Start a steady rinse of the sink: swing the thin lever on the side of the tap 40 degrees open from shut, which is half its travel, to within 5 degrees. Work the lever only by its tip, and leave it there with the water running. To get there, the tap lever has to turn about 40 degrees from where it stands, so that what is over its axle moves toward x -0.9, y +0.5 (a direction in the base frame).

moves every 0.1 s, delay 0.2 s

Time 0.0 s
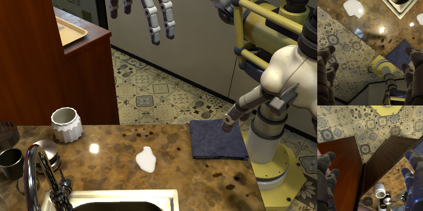C542 R484608476500600500563500423202t529383735i529616735m471616735r471384735e510548588 L562616346500600500437500577202t529617735i529383735m471383735r471617735e677560347

hold
Lt500488505i500506503m500506503r500493503
Lt500441516i500522509m500522509r500478509
Lt500391511i500572516m500572516r500428516
Lt500358484i500587512m500587512r500413512
Lt500379462i500578504m500578504r500418503
Lt500431467i500544498m500544498r500456498
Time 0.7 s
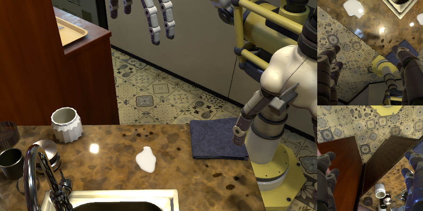C542 R484608476500600500563500423202t529383735i529616735m471616735r471384735e510548588 L562616346500600500437500577126t529559751i529407744m471407744r471593744e677560347

Lt500467479i500515499m500511499r500489499
Lt498473481i500527497m500501499r500501499
Lt491492492i500538484m500506487r500495488
Lt481514500i500539456m500510460r500486459
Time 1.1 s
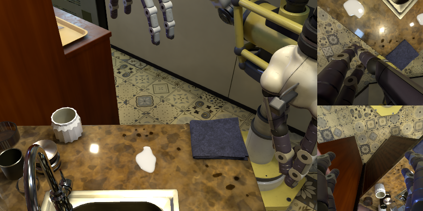C542 R484608476500600500563500423202t529383735i529616735m471616735r471384735e510548588 L562616346500600500437500577000t529467732i529450752m471482749r471517749e677560347

Lt475534503i500533432m500501434r500498435
Lt478531503i500525435m500495442r500505442
Lt491520501i500508455m500494462r500509461
Lt495508499i500494485m500497490
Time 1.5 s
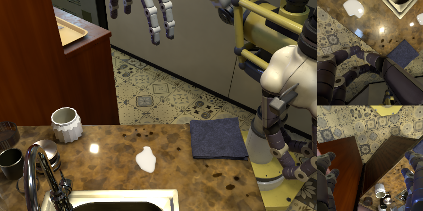C542 R484608476500600500563500423202t529383735i529616735m471616735r471384735e510548588 L562616346500600500437500577000t511481732i529473721m471488713r471509713e677560347

Lt498503500m500497494r500504494
Li500499497
L495500501500499501500t500499500e497503497
L486501504499498502500t500499500i500501498e491508494
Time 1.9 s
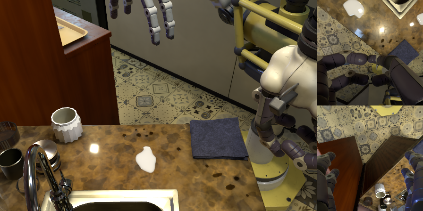C542 R484608476500600500563500423202t529383735i529616735m471616735r471384735e510548588 L562616346500600500437500577000t500503734i529480676m471483677r471517674e677560347

L474503507499495504500i500501499e484506496
L462504510498493506500t500499500
L454503512497492507500t500500501e474502502
L450503514497491509500t500499501i500501499e472505501
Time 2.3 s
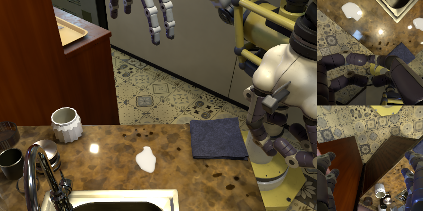C542 R484608476500600500563500423202t529383735i529616735m471616735r471384735e510548588 L558616347498600499435499576000t500501734i529481674m471482673r471518673e673562346

L448506512497491510500e474501505
L448506513497491510500e476497510
L447504514497491510500i500501500e476495512
L448505512497492511500e477495512
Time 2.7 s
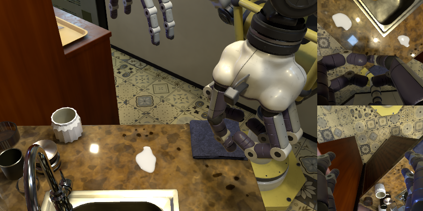C542 R484609476500600500563500423202t529383735i529616735m471616735r471384735e510548588 L535618352488599494425495566000t500500735i529481673m471482673r471518673e660562348

L448506511497492511500e478496513
L448507512497491511500e476497514
L447507512497491511500e475497515
L448507511496491511500e475497517
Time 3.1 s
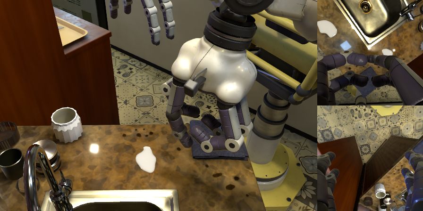C542 R484608476500600500563500423202t529383735i529616735m471616735r471384735e510548588 L513621357478597488418488555000t500500735i529482673m471482673r471518673e647560355

L448508511496491511500e474498518
L447509511496491511500e473499519
L446508511496491512500e471500521
L448509511496492511500e471502522
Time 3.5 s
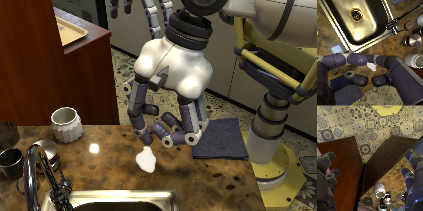C542 R484608476500600500563500423202t529383735i529616735m471616735r471384735e510548588 L490624362469593481413480544000t500500735i529482673m471482673r471518673e633559363

L447510509496492511500e469504524
L447511508496491511500e468505526
L447511508496491512500e467508527
L447512508496491511500e466511528
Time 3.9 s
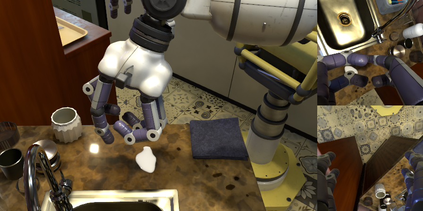C542 R484608476500600500563500423202t529383735i529616735m471616735r471384735e510548588 L467628366461588472410471533000t500500735i529482673m471482673r471518673e617561373

L452513506496492510500e468516522
L460511504496494509500e474519513
L470509502496496508500e482515509
L480506500497497506500
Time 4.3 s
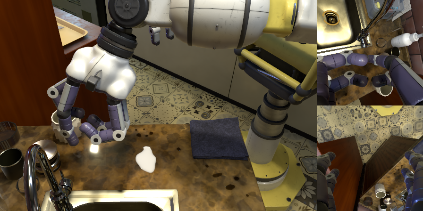C542 R484608476500600500563500423202t529383735i529616735m471616735r471384735e510548588 L445633368455582464411461522000t500500735i529482673m471482673r471518673e600568385

L490502500
L496499500499500503500
hold
hold
